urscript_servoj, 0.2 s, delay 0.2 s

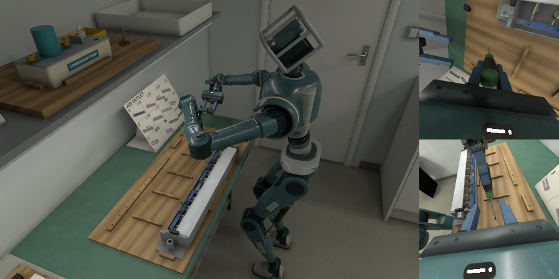R joints 54 42 -56 106 -75 56 -44, 440 -18 1016, 0 87 -50, 100 0 0, 44. L joints 81 47 -81 108 101 -69 58, 440 90 1001, 0 -50 -87, -1 87 -50, 29. Torso joints 416. Base. Camera -116 1262 1828, 32 -75 -58, -93 -37 -3
servoj([0.9340, 0.7306, -0.9813, 1.8536, -1.3116, 0.9773, -0.7720]) # right
rq_move(152) # right
servoj([1.4144, 0.8209, -1.4061, 1.8794, 1.7553, -1.2048, 1.0110]) # left
rq_move(188) # left
set_torso([0.416])
set_base([0.000, 0.000, 0.0000])

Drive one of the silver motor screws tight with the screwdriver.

servoj([0.9308, 0.7338, -0.9800, 1.8546, -1.3084, 0.9784, -0.7767]) # right
servoj([1.4475, 0.8074, -1.4234, 1.8910, 1.7431, -1.2263, 1.0663]) # left
rq_move(255) # left
set_torso([0.417])
set_base([0.000, 0.000, -0.0001])
